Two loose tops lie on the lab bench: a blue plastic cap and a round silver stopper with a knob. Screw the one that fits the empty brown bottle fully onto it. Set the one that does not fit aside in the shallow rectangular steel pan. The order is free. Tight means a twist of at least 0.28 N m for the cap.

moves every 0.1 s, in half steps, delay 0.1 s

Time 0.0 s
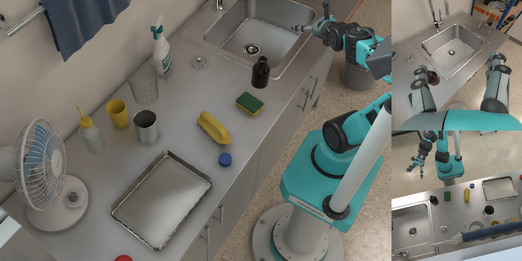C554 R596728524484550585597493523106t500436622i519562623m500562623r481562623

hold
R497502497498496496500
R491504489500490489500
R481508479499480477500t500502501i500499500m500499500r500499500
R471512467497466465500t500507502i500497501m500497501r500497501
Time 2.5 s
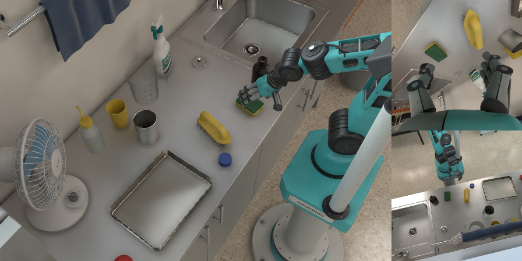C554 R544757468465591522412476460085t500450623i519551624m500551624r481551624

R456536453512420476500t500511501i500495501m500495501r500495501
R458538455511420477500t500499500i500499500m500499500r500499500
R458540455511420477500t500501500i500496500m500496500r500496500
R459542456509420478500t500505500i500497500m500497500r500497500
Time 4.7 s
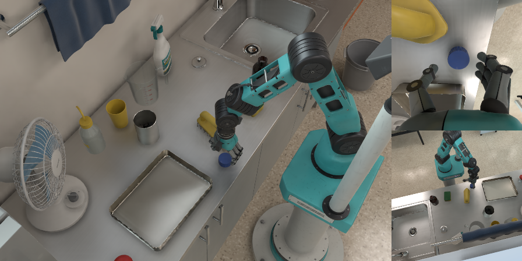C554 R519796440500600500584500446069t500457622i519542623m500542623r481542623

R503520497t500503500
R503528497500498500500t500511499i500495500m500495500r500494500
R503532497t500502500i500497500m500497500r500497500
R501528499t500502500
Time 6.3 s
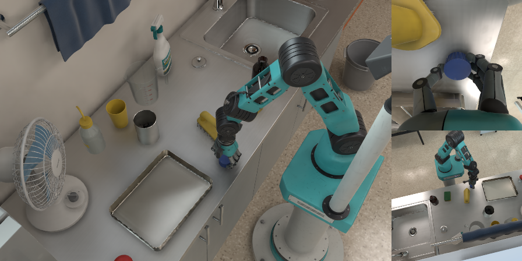C554 R520805439500600500584500446043t500472623i519522623m500529624r481522624

Rt500534486i500490496m500482496r500489496
Rt500535483i500485495m500479494r500485495
Ri500483495m500476494r500483495
Rt500532484i500483494m500475493r500483494
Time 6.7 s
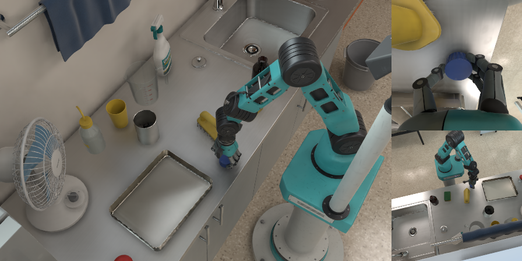C554 R520805439500600500584500446040t500475621i519522623m500530623r481522623

Rt500532485
hold
hold
R507490501
R514478502
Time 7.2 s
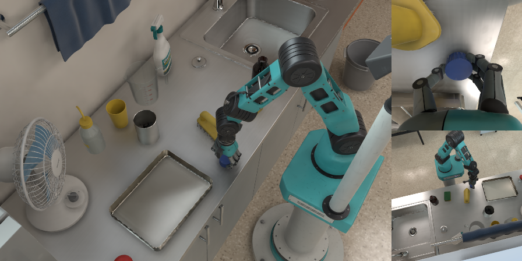C554 R520804439500600500584500446040t500476621i519522623m500530623r481521623

R526458511
R537444519
R548430528
R552424538
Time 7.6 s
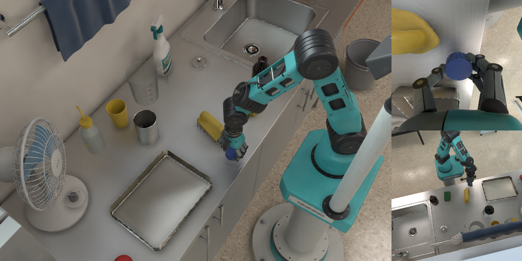C554 R527794442500600500584500446040t500476621i519522623m500530623r481521623

R551426554500502500500
R550432564500504500500
R547440572501508501500
R543446579502512504500
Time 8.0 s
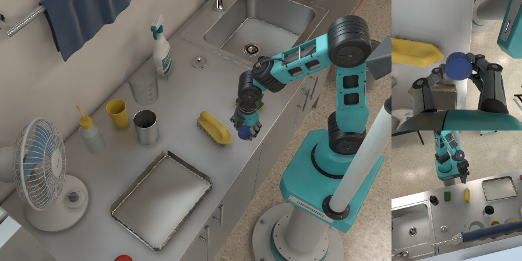C554 R538779454499600499583501445039t500476621i519522623m500530623r481521623

R541452585502518504500
R538458591503524506500
R535464594503528508500
R533470597505530510500
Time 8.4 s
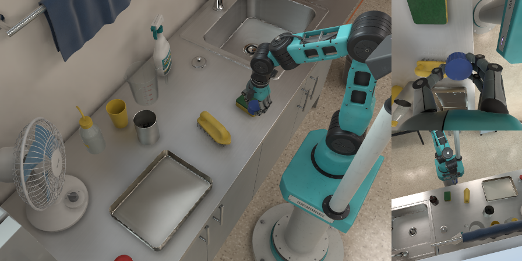C554 R546769473494600501574505433039t500476621i519522623m500530623r481521623

R531474601506532508500
R529478601506532508500
R527484600507532507500
R526488601509532508500
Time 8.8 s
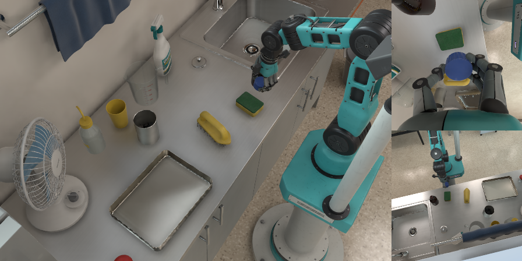C554 R553763495488599507555512417039t500476621i519522623m500530623r481521623

R523494601510530507500
R522500603509530505500
R518506594507526504500
R515510583507520501500
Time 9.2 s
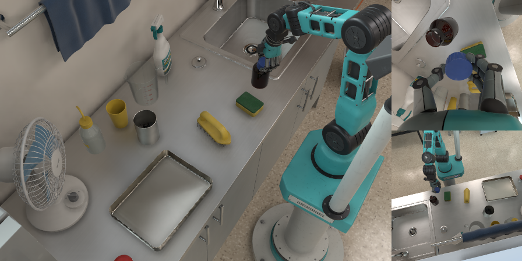C554 R558762514486598514537519409039t500476621i519522623m500530623r481521623

R510514565507514501500
R507516542504508501500
R504512525503506500500
R502508513
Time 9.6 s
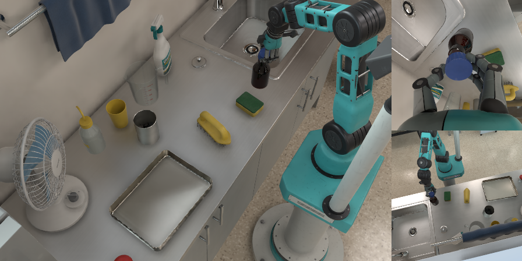C554 R560765529487597520526523406039t500476621i519522623m500530623r481521623

R500506506
hold
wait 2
R500500500
hold
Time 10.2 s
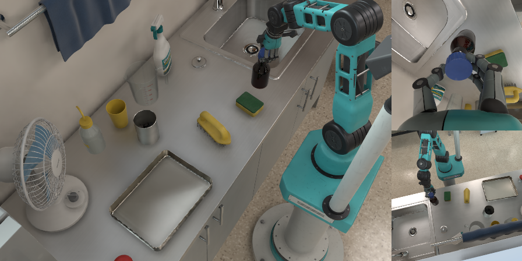C554 R560766531487597520525523406039t500476621i519522623m500530623r481521623

hold
R501510499
R503520497
R501522499
R500516503
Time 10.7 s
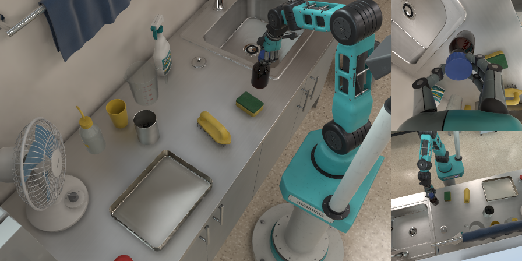C554 R561769530488597520525523406039t500476621i519522623m500530623r481521623

R497510506
R495506509497500500500
R495504509489500495500
R495502509480500486500
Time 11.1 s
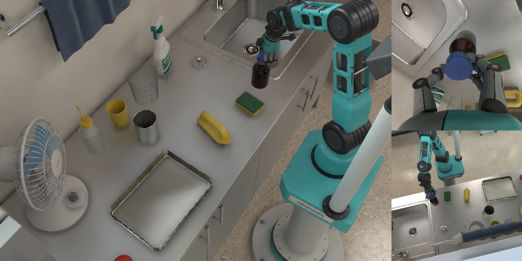C554 R560771532488598518525521405039t500476621i519522623m500530623r481521623

R495506506475500482500
R496508504474500484500
R497510503483500489500t500531486i500482494m500474492
R499514501
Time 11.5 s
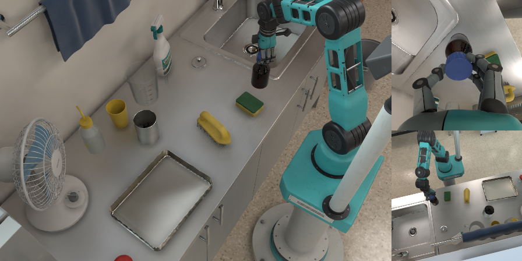C554 R559773533499600501526501404039t500476621i519522623m500530623r481521623

R500516500
R501518501
R500512500
hold
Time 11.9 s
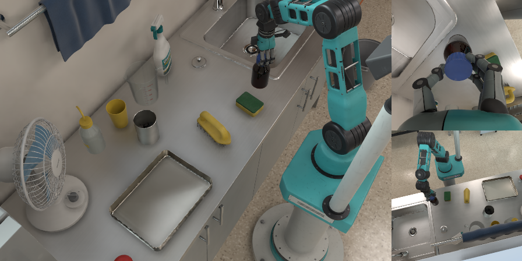C554 R559775532500600500526500404039t500475621i519521622m500530623r481521622

hold
R501512501501516501500
R501516501501538501500
R501516501500564500500
R503516500500586500500t500533484i500484495m500478495
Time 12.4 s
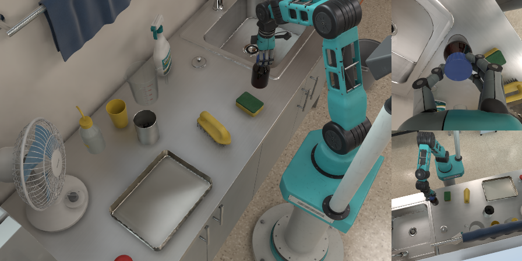C554 R559775532500600500514500401039t500475621i519521622m500530623r481521622

R503516500500596500500
R503516500500598500500
R501516499500598500500
R503516497500598500500
